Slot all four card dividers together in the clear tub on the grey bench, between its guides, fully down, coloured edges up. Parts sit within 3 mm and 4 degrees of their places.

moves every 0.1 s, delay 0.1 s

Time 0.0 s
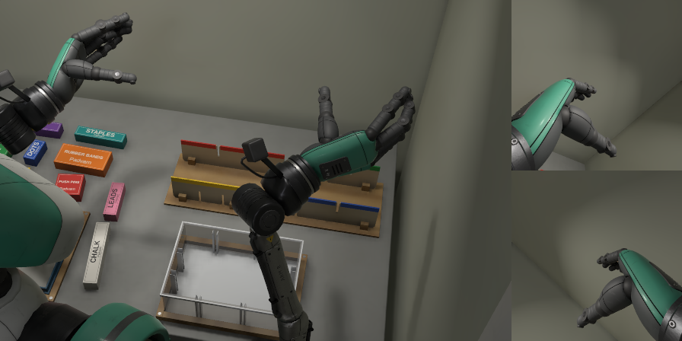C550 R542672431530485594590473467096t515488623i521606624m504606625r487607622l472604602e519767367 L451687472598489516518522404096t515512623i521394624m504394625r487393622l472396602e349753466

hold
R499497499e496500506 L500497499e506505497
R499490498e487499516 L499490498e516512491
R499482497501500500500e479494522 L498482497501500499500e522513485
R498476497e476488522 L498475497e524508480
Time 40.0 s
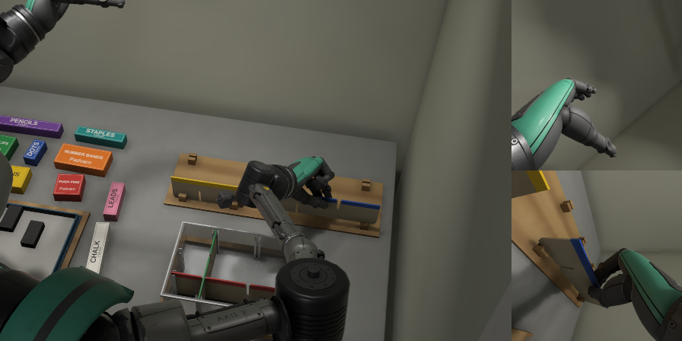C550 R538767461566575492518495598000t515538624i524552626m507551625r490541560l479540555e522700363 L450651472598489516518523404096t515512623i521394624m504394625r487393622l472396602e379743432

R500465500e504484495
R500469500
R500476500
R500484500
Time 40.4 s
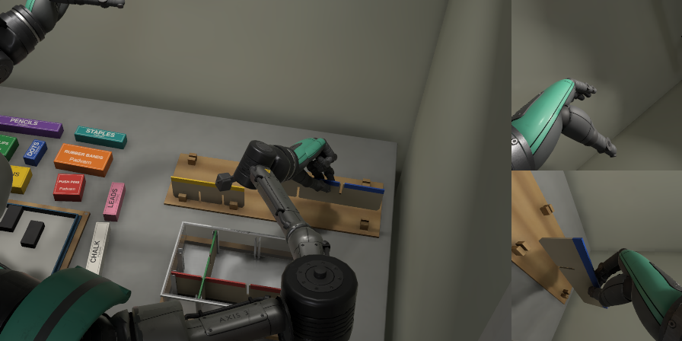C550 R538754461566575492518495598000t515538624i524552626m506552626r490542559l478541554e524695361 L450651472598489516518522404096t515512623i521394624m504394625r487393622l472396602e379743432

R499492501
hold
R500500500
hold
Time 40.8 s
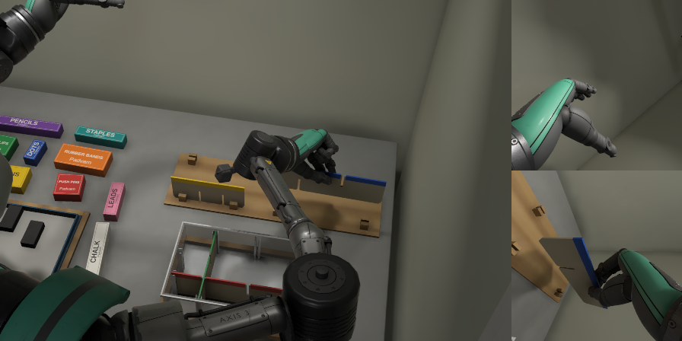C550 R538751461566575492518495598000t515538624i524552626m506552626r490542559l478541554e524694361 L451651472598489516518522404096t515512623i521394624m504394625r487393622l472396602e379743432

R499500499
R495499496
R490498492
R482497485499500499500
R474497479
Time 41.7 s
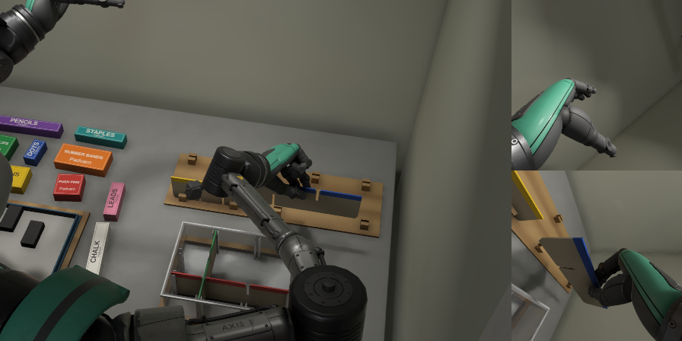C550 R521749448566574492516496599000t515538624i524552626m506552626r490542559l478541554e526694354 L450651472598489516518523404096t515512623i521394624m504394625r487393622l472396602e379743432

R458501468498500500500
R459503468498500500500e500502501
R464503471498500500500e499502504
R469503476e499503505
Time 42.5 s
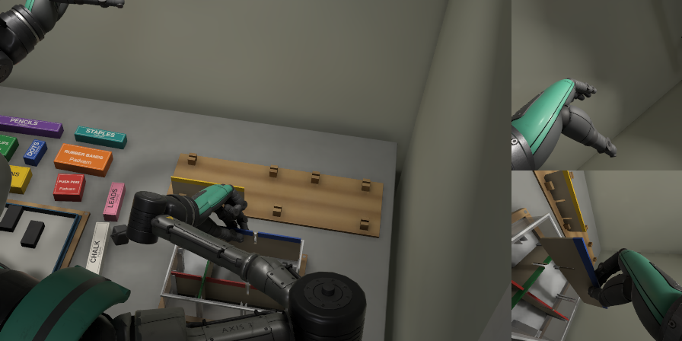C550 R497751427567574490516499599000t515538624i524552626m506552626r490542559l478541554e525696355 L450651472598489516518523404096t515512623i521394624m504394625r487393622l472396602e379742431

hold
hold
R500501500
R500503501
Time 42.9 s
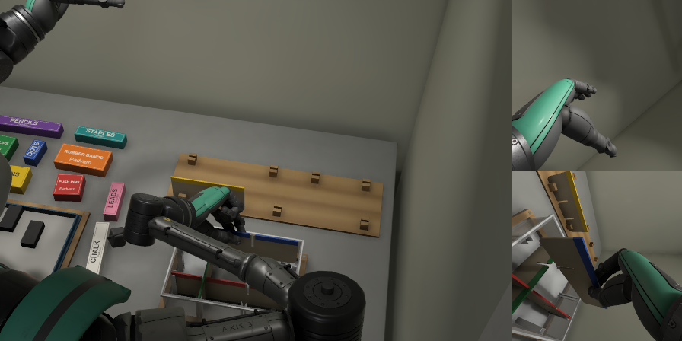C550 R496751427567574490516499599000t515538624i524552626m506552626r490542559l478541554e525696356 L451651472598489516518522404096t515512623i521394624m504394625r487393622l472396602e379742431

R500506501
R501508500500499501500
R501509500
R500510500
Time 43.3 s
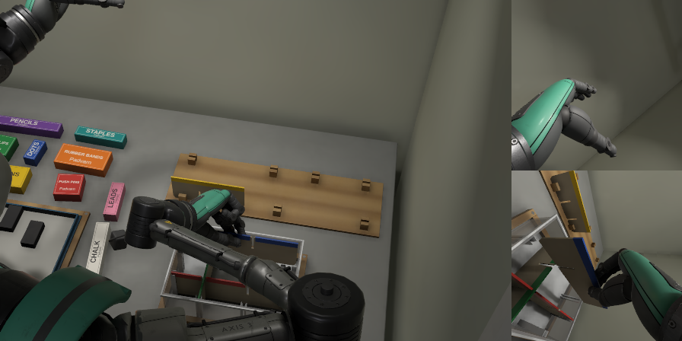C550 R497755428566574490515500599000t515538624i524552626m506552626r490542559l478541554e525697355 L450651472598489516518522404096t515512623i521394624m504394625r487393622l472396602e379742432

R499510500
R500509500
R500507500
R500506500
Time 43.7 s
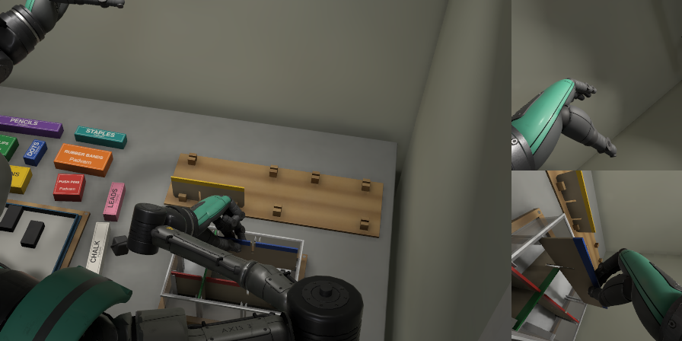C550 R497758428566574490515500599000t515538624i524552626m506552626r490542559l478541554e525699356 L450651472598489516518522404096t515512623i521394624m504394625r487393622l472396602e379742432

R499505499
R499504499
hold
hold
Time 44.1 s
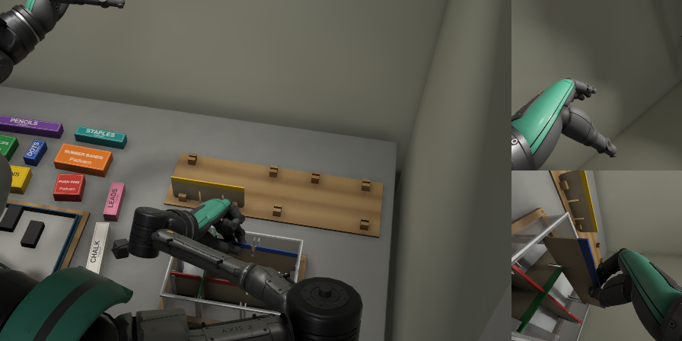C550 R497760427566574490515500599000t514537624i524552626m506552626r490542559l478541554e525700356 L451651472598489516518523404096t515512623i521394624m504394625r487393622l472396602e379742432

hold
R499499500t500503499i499499499m500499499
R498498500t500501500i500499500m500500501
R496497500t500499500i500501500m500501500
R494495500500500502500t500498500i500502500m500502500
R490491500501501506500t500498500i500503500m500502499
R485486501502501510500t500497500i500503500m500503500
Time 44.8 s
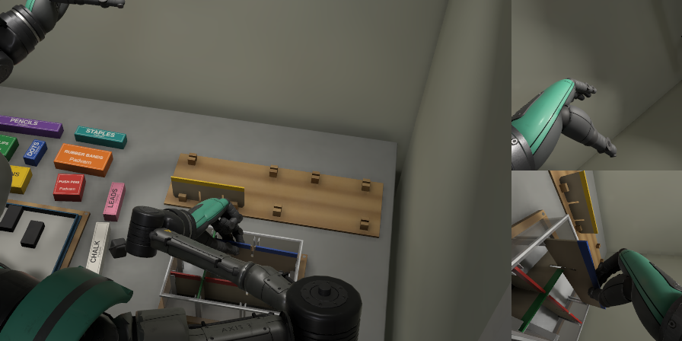C550 R495759427565576490515500599003t514536625i524553626m506553626r490542559l478541554e525699356 L450651472598489516518522404096t515512623i521394624m504394625r487393622l472396602e379742432

R481483503502502514500t501493500i500509500m500509500r500500502l500500502
R479482504502502515500t501496500
R482485503502501513500e502493498
R487489502502501510500r500500502l500500502e502493498
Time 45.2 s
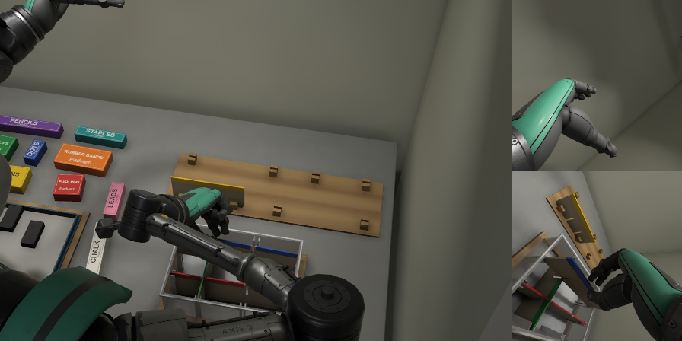C550 R486752429549587491517500599016t515530625i524562626m506562626r490542561l478541555e525697356 L450651472598489516518523404096t515512623i521394624m504394625r487393622l472396602e379742432

R493494501501500506500
Rr500500502
R500499500r500500502l500500501
hold
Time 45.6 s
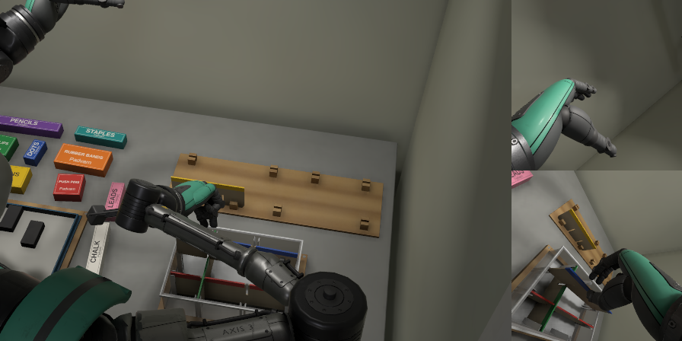C550 R484751429543590492517500599017t515530625i524563626m506563626r490541564l478541557e525696355 L451651472598489516518523404096t515512623i521394624m504394625r487393622l472396602e379743432

Rt500504500i500496500m500496500r500499502l501498502
R500500500t500506500i500494500m500494500r500499502
R500501499t500506500i500494500m500494500
R500502499t500506500i499493500m500494500
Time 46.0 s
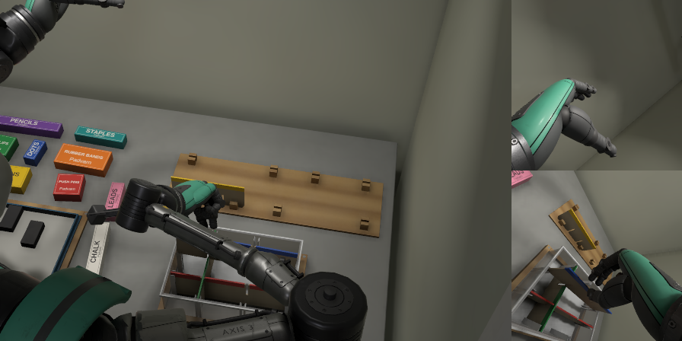C550 R484751429543590493517500599007t515535625i524558626m506557626r490540566l478539559e525696355 L450651472598489516518522404096t515512623i521394624m504394625r487393622l472396602e379743432

R499502499t500506500i499494500m500494500
R499503500t500506499i500494499m500495499
R499505500t500505498i500496498
R499508500t501514495i498492497m499493496r500500498l500500498
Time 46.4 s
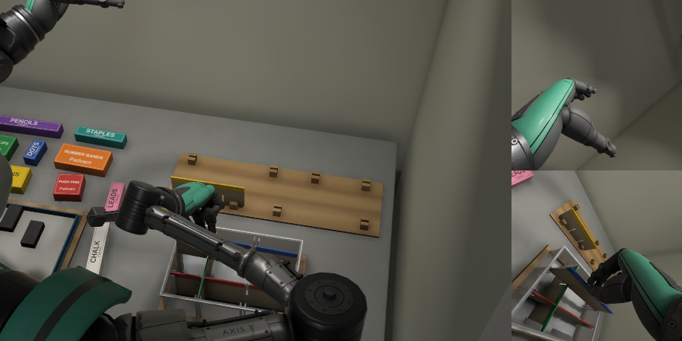C550 R483752429543590492517500599000t515541624i524551625m506552625r490540566l479539559e525697355 L450651472598489516518522404096t515512623i521394624m504394625r487393622l472396602e379743432

R499510500t502516494i498492497m499492496r500500497l501500497
R499510500t501506498i499496499m500497498r500500497l501501497
R500507500t501502500i500498500m501499500r500500497l501501497
R503502500t501506498i499497499m500497499r500500497
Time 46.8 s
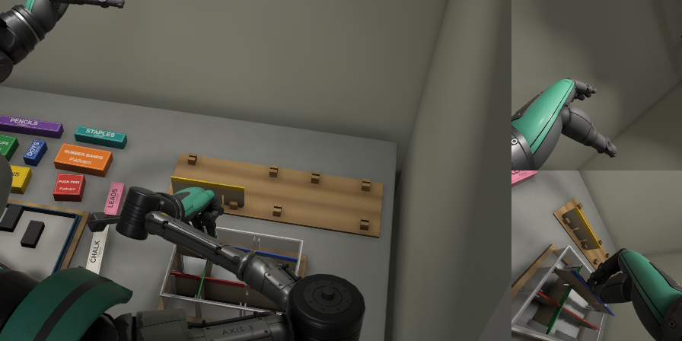C550 R483755429543590493517500599000t515543624i524550625m506551625r490540562l479540556e525698356 L450651472598489516518523404096t515512623i521394624m504394625r487393622l472396602e379743432

R509497498t501507497i499496498m500496498l500500498
R521496496t500509496i498495498m499494497r500501498
R530497494t501510496
R532501493t501511496i498495498m500494497r500501499l500501499
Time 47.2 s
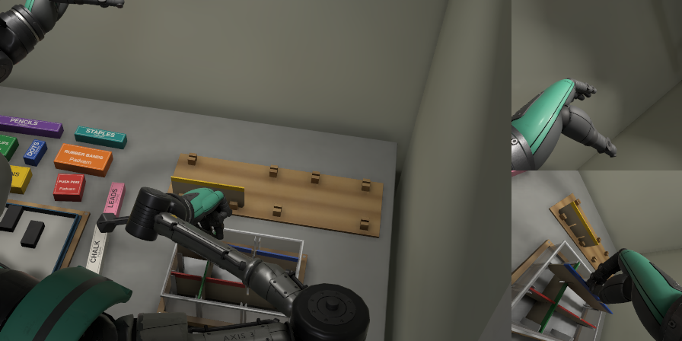C550 R490755428543590492517500599000t515544623i524550625m506550625r490541560l479540554e526697348 L450651472598489516518522404096t515512623i521394624m504394625r487393622l472396602e379743432

R527505494t502512496i498494497m500494497
R516512497t502513495i498493497m500493497
R506516499t502514494i498492497m499493496
R501519500t502513495m499493496
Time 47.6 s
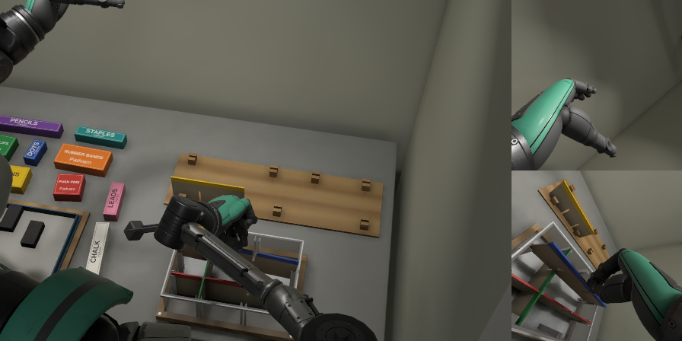C550 R498758426543590493517500599000t515545623i523550625m507550625r490541559l478541553e527697341 L450651472598489516518523404096t515512623i521394624m504394625r487393622l472396602e379743432

R500521499i498493497l500499501e499504504
R500523498i498492497
R501520499t502514494m499492496
R501520498t502515494i497491496
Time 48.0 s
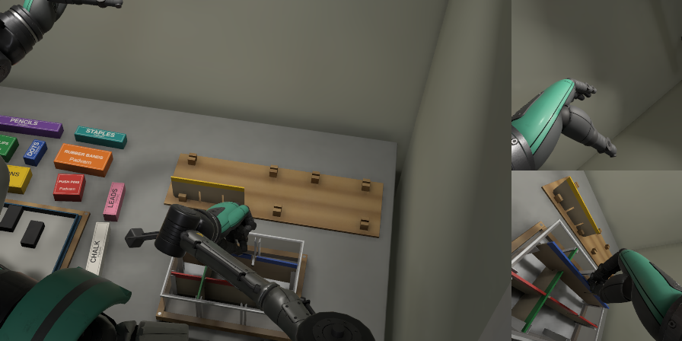C550 R497764427543590493517500599000t515546623i525552626m506550625r490541559l478540554e527699343 L450651472598489516518522404096t515512623i521394624m504394625r487393622l472396602e379743432

R502514499t502515493i496489495m499491495
R502510498t502517493i496488495l501501499
R502508498t502517492m500491495r500501499
Rt502517491i496487494
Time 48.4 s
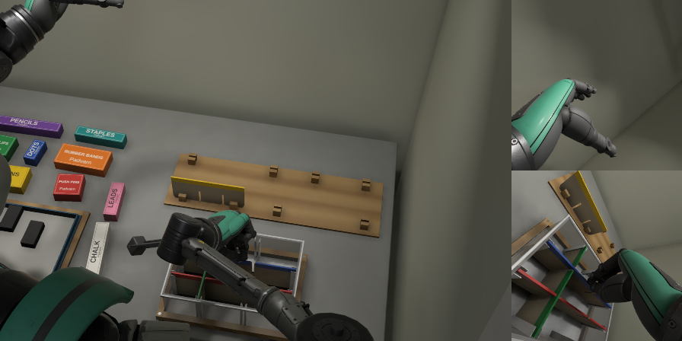C550 R498768427543590493517500599000t516547623i524552626m505548624r490541559l479541554e527700343 L450651472598489516518522404096t515512623i521394624m504394625r487393622l472396602e379743432

Rt502518492i496485494m500492496
Rt502518491i496485493m500492495r500500499l500500499
Rt502519490i496484493
R501503500t501515493i495488495m501497498
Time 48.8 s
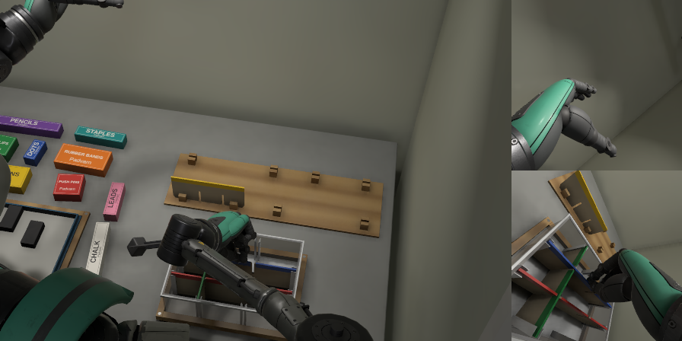C550 R498768426543590493517500598000t516547623i527552626m504542621r490542558l479541553e527700343 L450651472598489516518523404096t515512623i521394624m504394625r487393622l472396602e379743432

R500499501t500505498i498496499m500500501
R499494503t499500500i498501500m499503502r500500501l500500501
R497487511t500498500i500501500m499504502
R494482521501500501500t499497500i500503500m499504501
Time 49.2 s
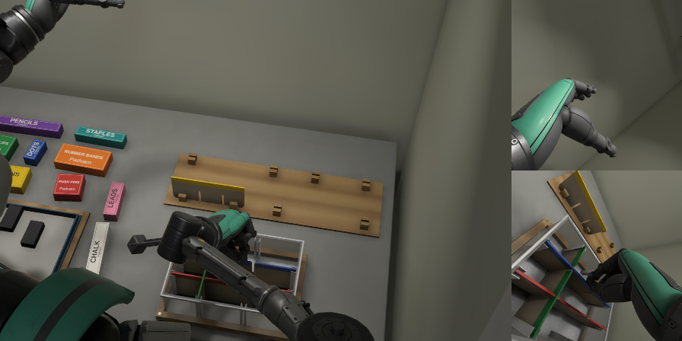C550 R498767427543590492517500598000t517547622i526553626m504542621r490542558l478541553e527700344 L451651472598489516518522404096t515512623i521394624m504394625r487393622l472396602e379743432

R489483532502500503500t499491501i499507500m499510502r500500502l501499502
R486486540502500504500t499484502i499510499m500517503r500500503l501498503e493497537
R485490546501500504500t499480502i499514500m500519503r499501503
R484494549501500504500t499483501i499513500m502518502r500500502l500499503
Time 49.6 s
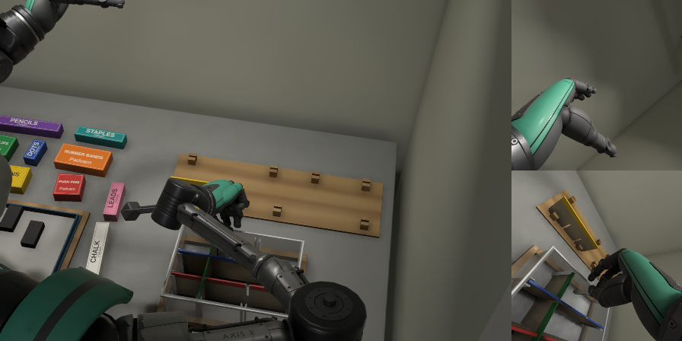C550 R492760443539592494518499598014t516533624i525564626m503559625r490542562l479539556e524699358 L450651472598489516518522404096t515512623i521394624m504394625r487393622l472396602e379743432

R484499549502500504500i499508500m502512501r500500502
R484503548502499504500m502506500r500500502l500500502
R486505543502499503500m502502500r500500502l500500502
R487506537502500503500m501501500r500499501e483504528
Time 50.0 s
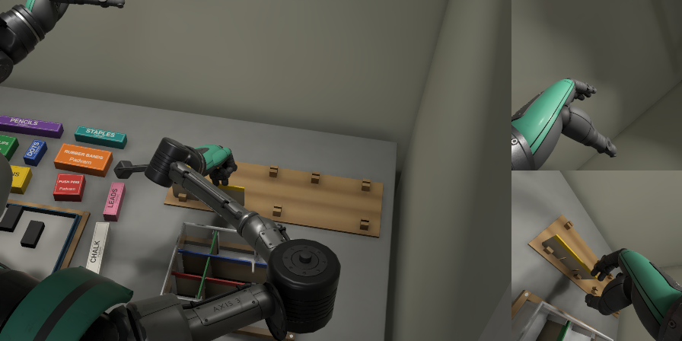C550 R485761463533594495517499599033t515523624i524572626m506571625r490542564l479539559e517701374 L450651472598489516518522404096t515512623i521394624m504394625r487393622l472396602e379742432

R491505527502500502500r500499501e487502520
R495504517
R498502508501500501500r500499501
hold
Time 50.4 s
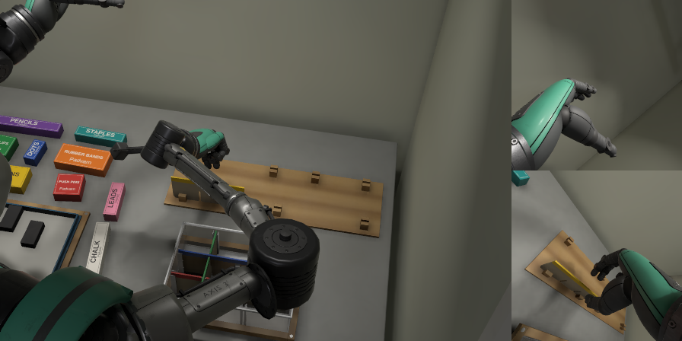C550 R482763471531595496517498598034t515522624i524572626m506571625r490541565l478539559e512702380 L450651472598489516518522404096t515512623i521394624m504394625r487393622l472396602e379743432

R500500500
hold
Rt500503500i500496500m500497500
R499502499t500505500i500494500m500495500
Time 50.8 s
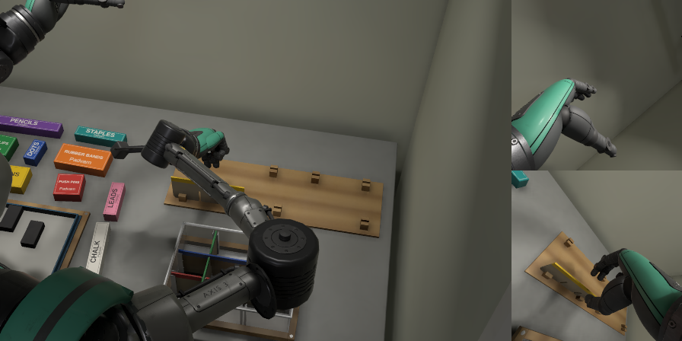C550 R482763471531595497517498598033t515523624i524571626m506571625r490540566l478539559e513702380 L450651472598489516518523404096t515512623i521394624m504394625r487393622l472396602e379742432

R499504499501500500500i500494500m500495500
R499507499t500504500i500494500m500495500
R499510499501500500500t500504500i500494500m500495500
R499513499t500504500i500494500m500495500
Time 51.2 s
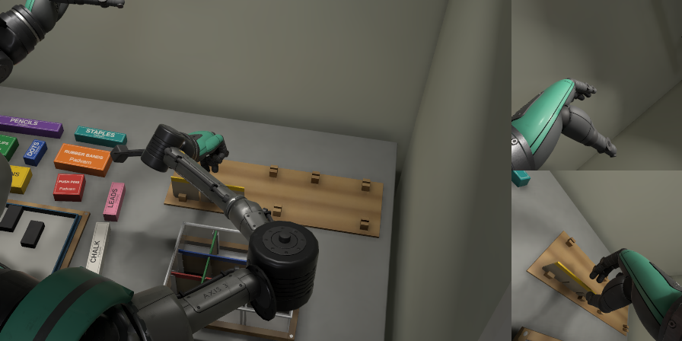C550 R482766471531595498518497598020t515528624i524563626m506564625r490540566l478539559e512704380 L450651472598489516518523404096t515512623i521394624m504394625r487393622l472396602e379742432

R499515500t500504500i500493500m500495500
R499515500t500504500i500493500m500495500
R499513500t500504500i500493499m500495500
R500509500t500504500i500494499m500495500
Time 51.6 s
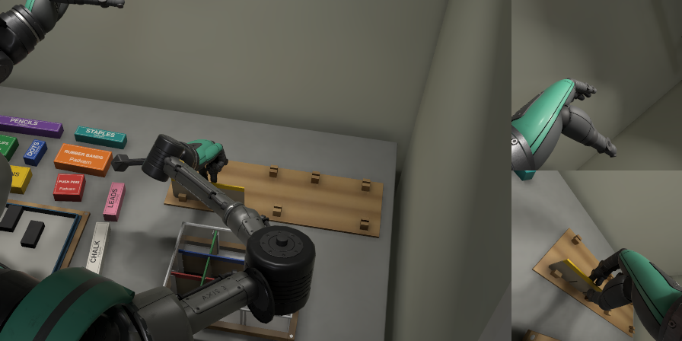C550 R482771471531595498517497598008t515533624i524554626m506558626r490540566l478539559e511707380 L450651472598489516518522404096t515512623i521394624m504394625r487393622l472396602e379742432

R500506500t500504500m500495500
Rt500504500i499500500m500495500
Rt500505500i499500500m500496500
Rt499505500m500499500
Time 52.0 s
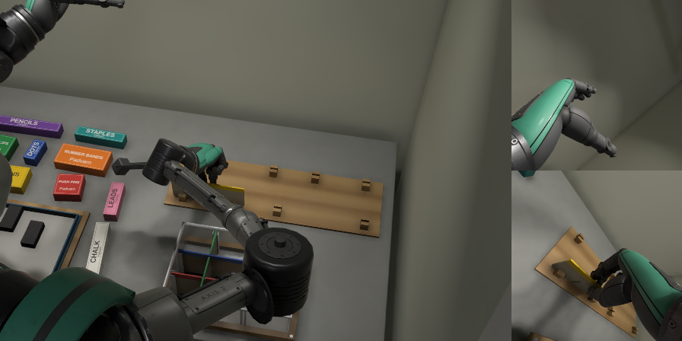C550 R482773471531595498517497598001t515538625i524553626m506553626r490540566l478539559e511708380 L450651472598489516518522404096t515512623i521394624m504394625r487393622l472396602e379742432

Rt500502499i500497499m500498498
Rt500505498i499495498m500496497r500500498l501501498
Rm500495498r500500497
Rr500500497l501500497
Rr500500497l500500498
Rt501505498m499497498r500500497l500500498
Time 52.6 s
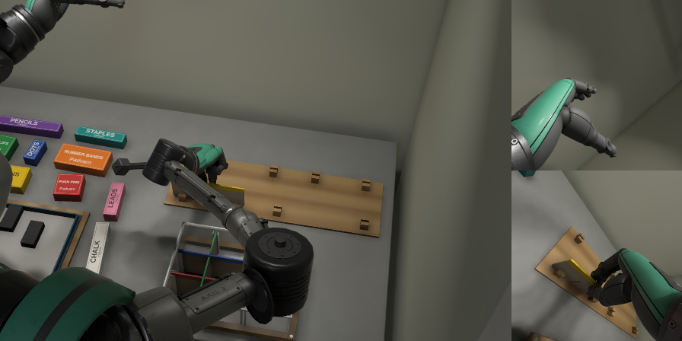C550 R482773471531595498517497598000t515538624i524553625m507552626r490540563l479539557e511708380 L450651472598489516518522404096t515512623i521394624m504394625r487393622l472396602e379742432

R500497499l500501498
R500494499
R500487499r500501498l500501498
R500479499e504489499
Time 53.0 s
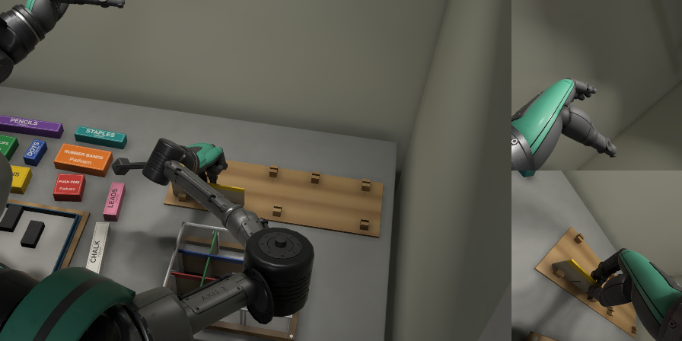C550 R482772471531595498517497598000t515538624i524553625m506552625r490540560l479540554e512707380 L451651473598489516518522404096t515512623i521394624m504394625r487393622l472396602e379742432

R500471500e505485499
R500466500e505484499
R500466500e504485499
R500469500
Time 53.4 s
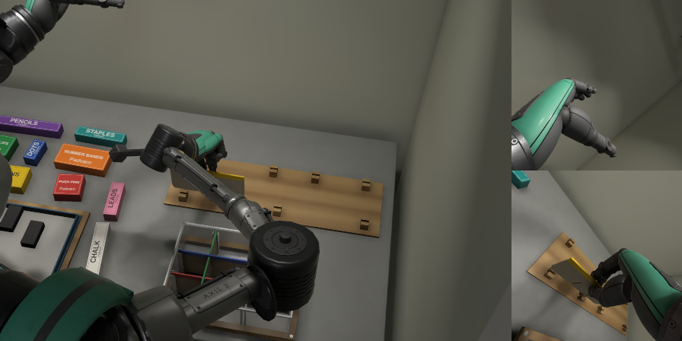C550 R482760471531595498517496598000t515538624i524552625m506552625r490541559l478541553e513701380 L450651472598489516518523404096t515512623i521394624m504394625r487393622l472396602e379743432

R500476500
R500484500
R500492500
hold
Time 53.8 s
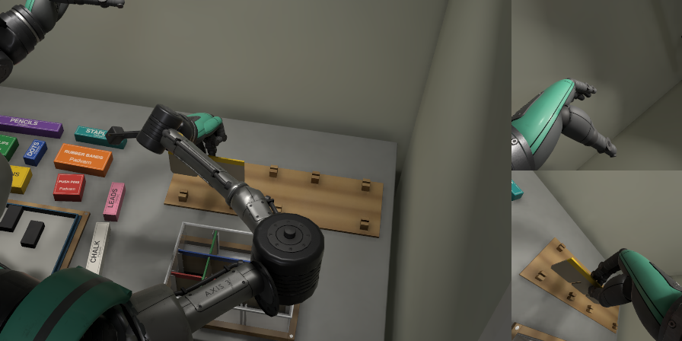C550 R482751471531595498517496598000t515538624i524552625m506552625r490541559l478541553e514698379 L450651472598489516518523404096t515512623i521394624m504394625r487393622l472396602e379743432

hold
R502500496500503500500
R504499492500508500500
R507498485500514500500
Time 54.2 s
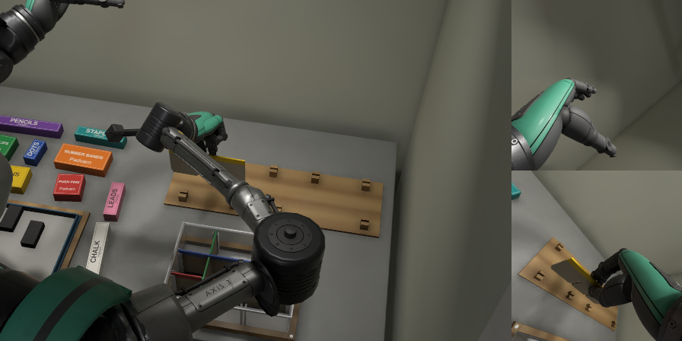C550 R482751470531595497520497598000t515538624i524552625m506552625r490541559l478541553e514698379 L450651472598489516518522404096t515512623i521394624m504394625r487393622l472396602e379743432

R509497479500520500500
R512497472500525500500e502498497
R514497468500529500500
R516497467500531500500
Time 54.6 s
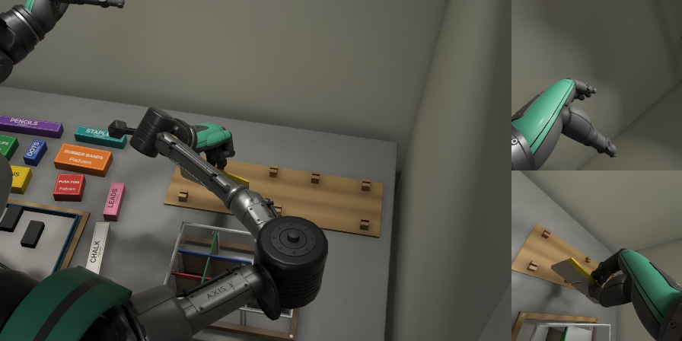C550 R487750459527595487553496585000t515538624i524552625m506552625r490541559l478541553e515698377 L450651472598489516518523404096t515512623i521394624m504394625r487393622l472396602e379742432

R516498466499532500500
R516499466499532500500
R516500466499531500500e503498495
R517501466499531500500e505487495
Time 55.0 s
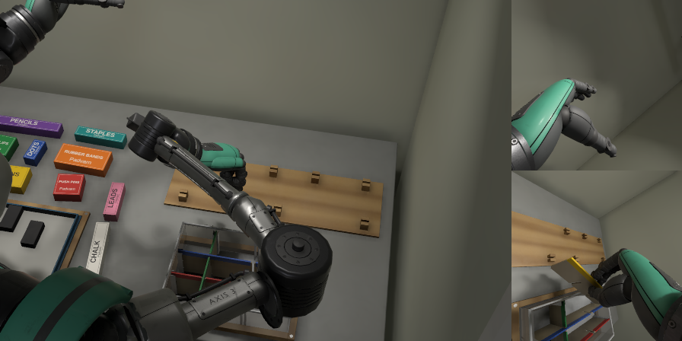C550 R493750444519596477584497554000t515538624i524552625m506552625r490541559l478541553e517699375 L450651472598489516518522404096t515512623i521394624m504394625r487393622l472396602e379743432

R517501466499531500500e506480494
R517503465499532500500e506479493
R517502466499531500500e505477492
R515503468499529500500e505479491
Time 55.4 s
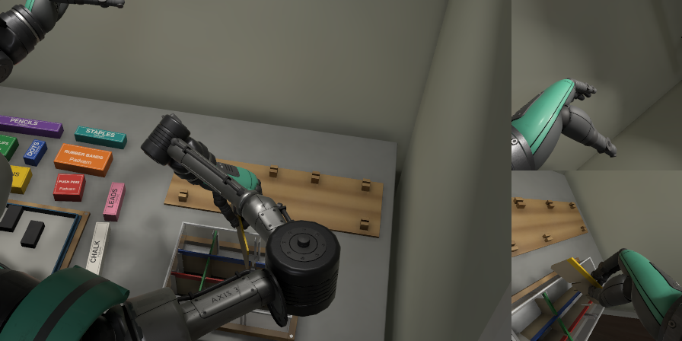C550 R500751430507596471599497514000t515538624i524552625m506552625r490541559l478541553e519691372 L450651472598489516518522404096t515512623i521394624m504394625r487393622l472396602e379743432

R513502473499525500500e505484490
R509503480499518500500e503490493
R506501488499512500500e502494495
R503500494e501498498
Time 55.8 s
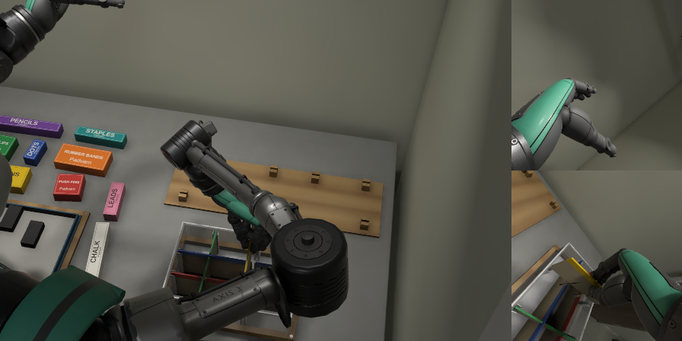C550 R504752422499595470599497487000t515538624i524552625m506552625r490541559l478541553e521686369 L451651472598489516518523404096t515512623i521394624m504394625r487393622l472396602e379742431

R501500497500502500500e500499500
Rt500505499m500498500
hold
R500500500
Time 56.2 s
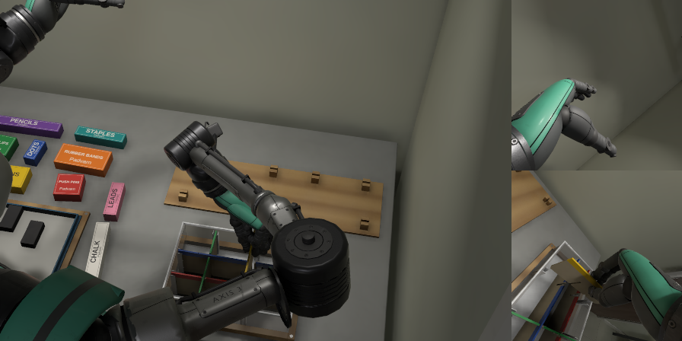C550 R504752421498595470599497485000t515538624i524552625m506553626r490541559l478541553e521686368 L451651472598489516518523404096t515512623i521394624m504394625r487393622l472396602e379742432

R500502500
R500503500e500497500
R500506500501500500500e500495500
R499507500e500494500
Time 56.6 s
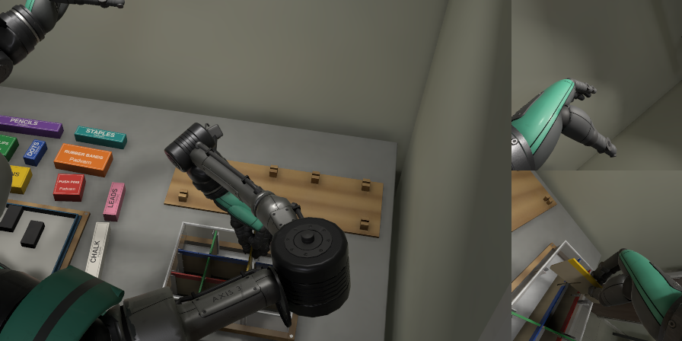C550 R504753421498596471599497485000t515538624i524552625m506553626r490541559l478541553e521685369 L451651472598489516518523404096t515512623i521394624m504394625r487393622l472396602e379743432

R499509499e499496502
R499509499e499497502
R500509500e499497502
R500508500e499497502
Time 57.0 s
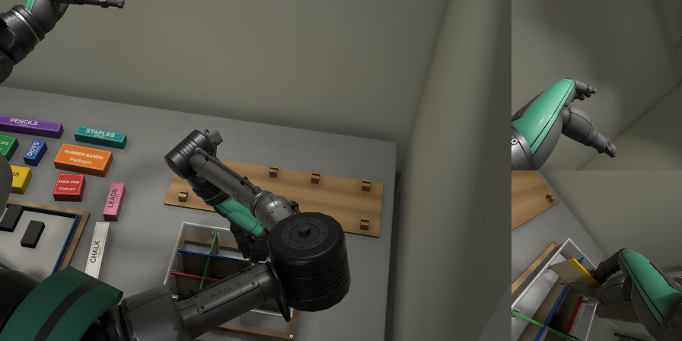C550 R504757421498596471599497485000t515538624i524552625m506553626r490541559l478541553e520684370 L450651472598489516518522404096t515512623i521394624m504394625r487393622l472396602e379743432

R500507500i500497499m500497498e499498502
R500506500
R500504500
R500503500
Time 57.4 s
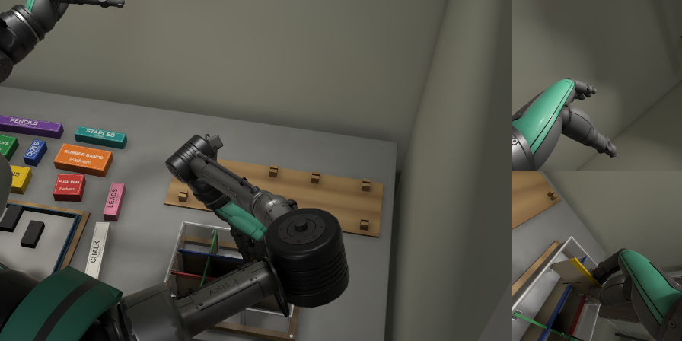C550 R504759421498596471599497485000t515538624i524552625m506552625r490541559l478541553e520684371 L450651472598489516518523404096t515512623i521394624m504394625r487393622l472396602e379743432

R500502500
hold
hold
hold
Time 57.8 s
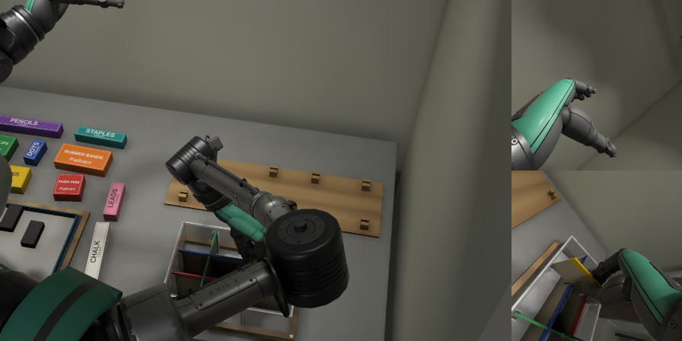C550 R504760421498596471599497485000t515538624i524552625m506552625r490541559l478541553e520684371 L450651472598489516518523404096t515512623i521394624m504394625r487393622l472396602e379743432

R500500501t501503499i499499499m500499499
R500500502t501500500i500499500m500499500
R500498503501500500500t500499500i500501500m500501500
R500496504t500498500i500502500m500502500
R500492507505500500500t500498500i500503500m500503500
R501489510509500499500t500497500i500503500m500503500
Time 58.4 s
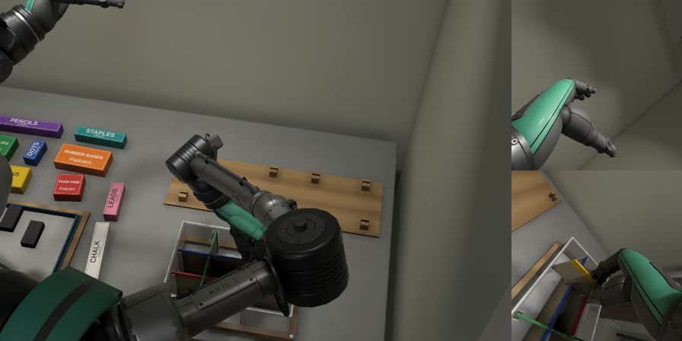C550 R504759422498596472599497485002t515536624i524553625m506553625r490541559l478541553e519684371 L451651472598489516518522404096t515512623i521394624m504394625r487393622l472396602e379743432

R502485513513501499500t500494500i500508500m500509500r500500502l500500502
R503484515515501499500t500496500r500498503l500500503
R503485513514501500500m500505500r500498503
R502489509511500500500r500499503
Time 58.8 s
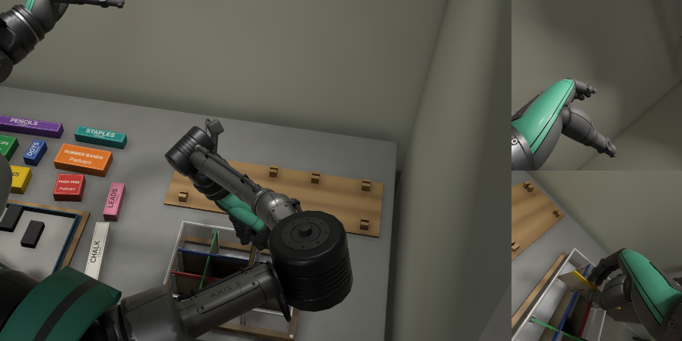C550 R505753429499600491599499484016t514531624i524561625m506562625r490540561l478541555e521682367 L450651472598489516518523404096t515512623i521394624m504394625r487393622l472396602e379743432

R501494505l500500502
Rr500500502
Rr500500502
Rr500501502l501498502
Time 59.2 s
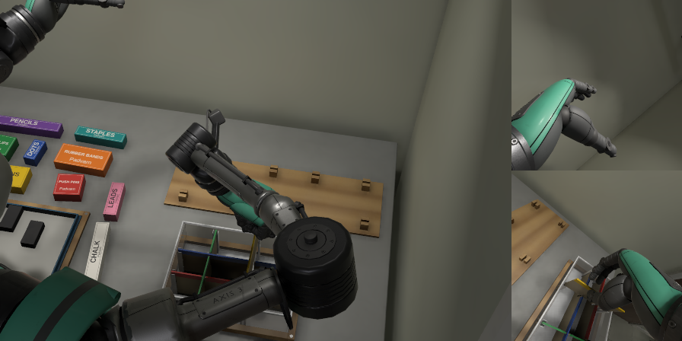C550 R505751431499600498599501484016t515531624i524562625m506563625r490539564l478541558e522681366 L450651472598489516518522404096t515512623i521394624m504394625r487393622l472396602e379743432

Rt500503500i500497500m500497500
Rt500506500i500495500m500495500
R500501500500501500500m500495500
R500502500t500505500i500495500m500494500
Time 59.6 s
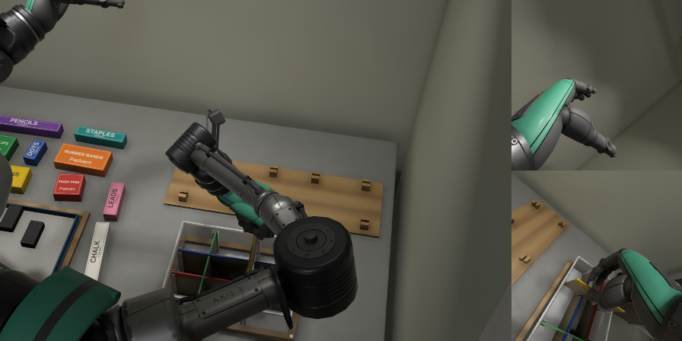C550 R505751431499600498599501483008t515535625i524558625m506558626r490540566l479539559e522681366 L450651472598489516518523404096t515512623i521394624m504394625r487393622l472396602e379743432

R500503500500501499500t500505500i500495500m500495500
R499504500t500505500i500495500m500494500
R499505500t500505500i499495500
R500508501t501508498i499496499m500495498
